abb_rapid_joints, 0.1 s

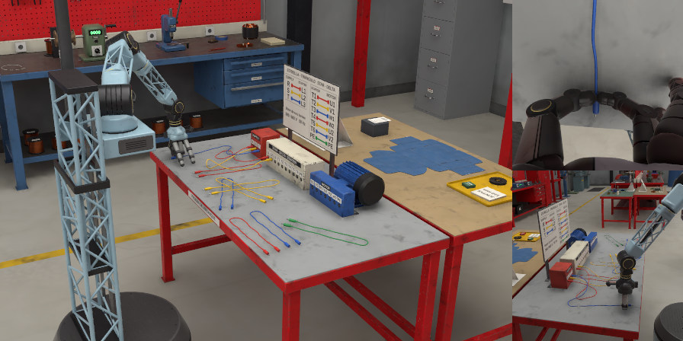R joints -70 72 -30 84 48 38 105, 532 560 3, 1 -3 -100, 6 -100 3, 0, tips 0 -15 157, 30 119 160, 0 8 159, -30 117 163. Torso joints 672. Camera -655 -2411 1222, 45 81 -38, 87 -49 0
MoveAbsJ [-70.1,72.4,-29.8,83.9,47.7,37.7,105.2], vmax, fine, tool0;
g_MoveTo 0.0;
Set_thumb [0.0,-14.7,157.3];
Set_index [30.3,119.4,160.4];
Set_middle [0.0,7.8,159.4];
Set_ring [-30.3,117.4,163.4];
Set_torso [672.2];

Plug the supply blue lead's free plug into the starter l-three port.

MoveAbsJ [-70.3,71.6,-30.1,84.4,47.4,38.0,105.3], vmax, fine, tool0;
g_MoveTo 0.3;
Set_thumb [0.0,-11.1,156.3];
Set_index [30.3,115.0,164.0];
Set_middle [0.0,2.2,156.9];
Set_ring [-30.3,113.5,165.8];
